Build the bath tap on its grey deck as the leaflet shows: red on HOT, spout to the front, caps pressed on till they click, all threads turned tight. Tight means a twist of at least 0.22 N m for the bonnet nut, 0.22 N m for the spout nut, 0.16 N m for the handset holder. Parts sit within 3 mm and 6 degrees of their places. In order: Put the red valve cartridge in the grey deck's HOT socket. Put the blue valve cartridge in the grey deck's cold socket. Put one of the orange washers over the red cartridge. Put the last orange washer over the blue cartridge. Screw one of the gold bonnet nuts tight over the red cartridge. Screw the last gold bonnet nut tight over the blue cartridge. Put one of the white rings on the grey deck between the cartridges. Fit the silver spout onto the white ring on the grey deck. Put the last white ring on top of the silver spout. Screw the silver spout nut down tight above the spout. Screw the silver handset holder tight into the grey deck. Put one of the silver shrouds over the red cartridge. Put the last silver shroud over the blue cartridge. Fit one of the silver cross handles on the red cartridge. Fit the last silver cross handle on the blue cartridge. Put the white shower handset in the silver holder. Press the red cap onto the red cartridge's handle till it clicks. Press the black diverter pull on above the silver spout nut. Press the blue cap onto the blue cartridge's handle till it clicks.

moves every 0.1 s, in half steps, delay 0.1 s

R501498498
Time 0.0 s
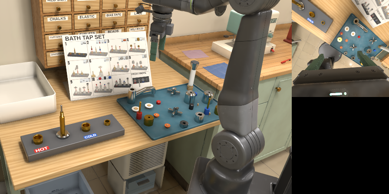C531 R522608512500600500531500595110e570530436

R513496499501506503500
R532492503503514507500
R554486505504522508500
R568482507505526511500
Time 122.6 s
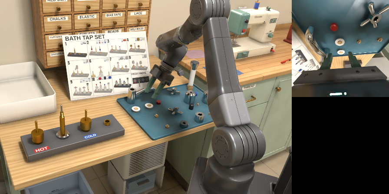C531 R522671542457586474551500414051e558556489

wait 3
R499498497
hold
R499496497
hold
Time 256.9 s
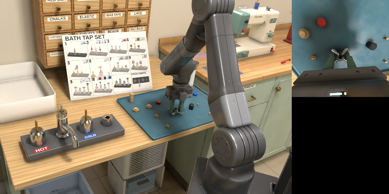C531 R552685533500600500594500535034e557550481

R501498498
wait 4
R495470497
R485444490500502500500
R460434473500506500500
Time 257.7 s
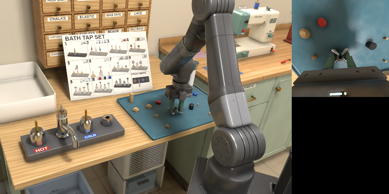C531 R552683533500600500594500535033e558549479

R435436461500508500500
R419444452500510500500
R414454449499512502500
R411462449499512502500
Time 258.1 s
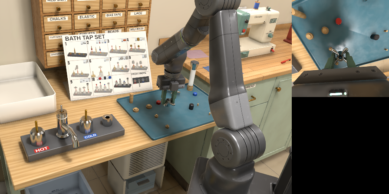C531 R539669526500600501596499529033e556542466

R409466448499512502500
R409470445500512500500
R407470444500512500500
R406470446499512502500
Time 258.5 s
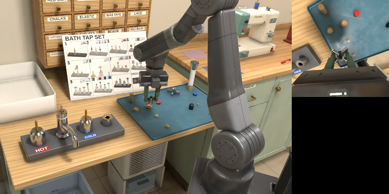C531 R522663516500600500598500521033e551539456

R408472447499512502500
R408472447499512502500
R408472447499512502500
R408470447499512502500
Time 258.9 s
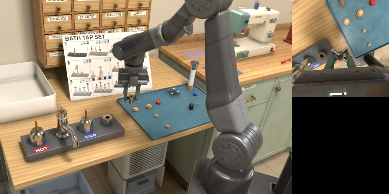C531 R498655503500600500599500511033e546539449

R408470447500512500500
R409472445500512500500
R411472446499512502500
R409470448499512502500
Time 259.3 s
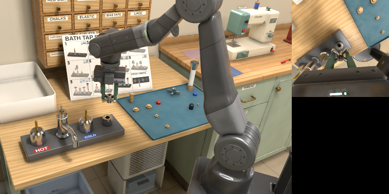C531 R478649491501600500600499501033e539540443

R409470448499512502500
R411472446499512502500
R411470446500512500500
R408472447500512500500
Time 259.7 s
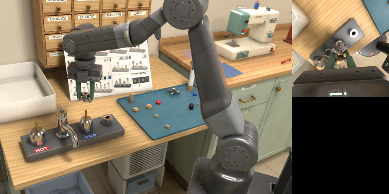C531 R457643480500600500600500492033e530544439

R408476447501512503500
R408486447501512503500
R411498446499512502500
R417526451500510500500
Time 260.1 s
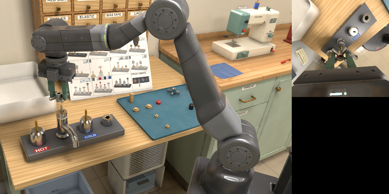C531 R437638468500600500598500483033e518551435

R430548460500510500500
R458556476
R484548492
R498526499
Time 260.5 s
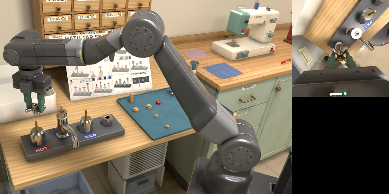C531 R421647459501600500597499476033e506562432

R503508499
hold
hold
hold
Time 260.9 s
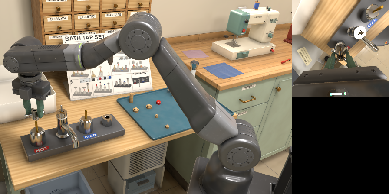C531 R421651459500600500597500476033e505563432

hold
R503498502
R505498503
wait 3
R503510499
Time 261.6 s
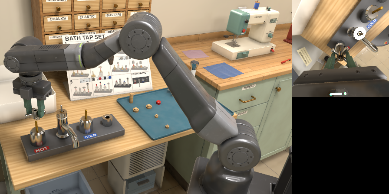C531 R421651460500600500597500476033e505563432

R503522499
R501528498
R500530500
R503536499
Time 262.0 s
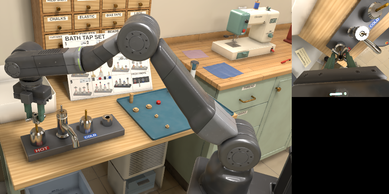C531 R421656459500600500597500476033e504564432

R503538499
R502528501
R502516501
hold
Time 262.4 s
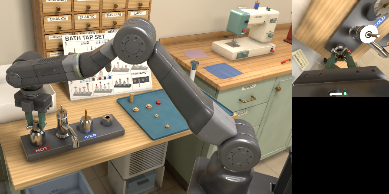C531 R421664459500600500597500476033e501567433

hold
hold
R503500499500500500515
hold
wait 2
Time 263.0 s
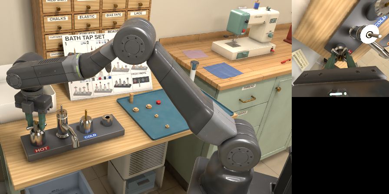C531 R421664459500600500597500476035e501567433

R502498501
hold
hold
hold
R503470499
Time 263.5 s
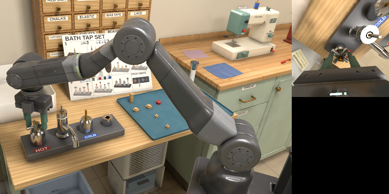C531 R421664460500600500597500476048e501567433

R504440501
R512414508
R519406518500498500500
R540414534500494500500
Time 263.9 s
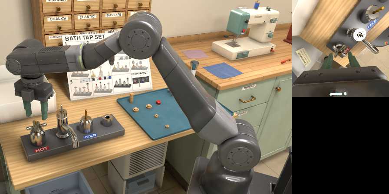C531 R423650461500600500597500476048e505563433

R559434552500492500500
R573458564500490500500
R576480569500488500500
R580498571500488500500
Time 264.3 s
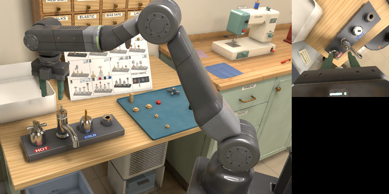C531 R433639471500600500598500482048e516553436

R580510571500488500500
R581516570500488500500
R581518570501490498500
R580518571501490498500
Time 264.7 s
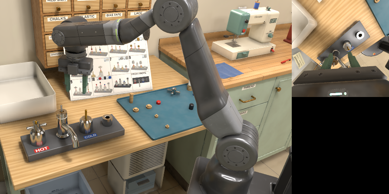C531 R453641488499600500600501492048e526547443

R578520570500488500500
R579518568500488500500
R579518568501488498500
R579520568501488498500
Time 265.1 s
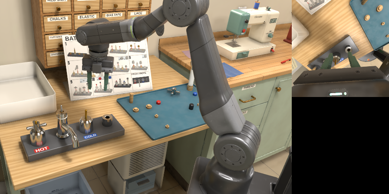C531 R470645504500600499600500501048e533545449

R579520568502490501500
R579518568502490501500
R578518570501488498500
R578520570501488498500
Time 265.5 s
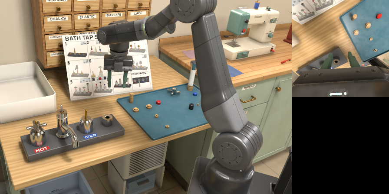C531 R488650520499600500600501510048e538545456

R579518568500488500500
R580518567500490500500
R579518568501490498500
R578518570503488499500
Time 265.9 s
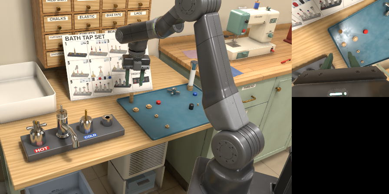C531 R505655535499600499598501518048e543546466

R579518568503488499500
R580518567501488498500
R578518567500488500500
R579520568500490500500
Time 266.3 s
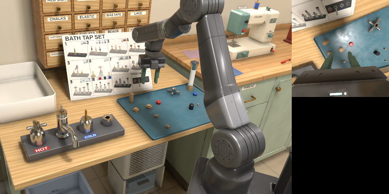C531 R522659551500600500596500528048e548550476

R579520568501490498500
R578520567503488499500
R578522567502488501500
R578524567500488500500
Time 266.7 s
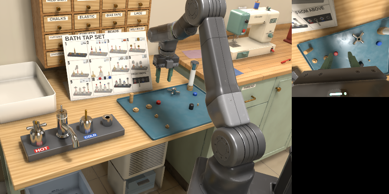C531 R539664566499600500593501536048e554556487

R574528562501490498500
R555528547501492498500
R536524529
R515514513
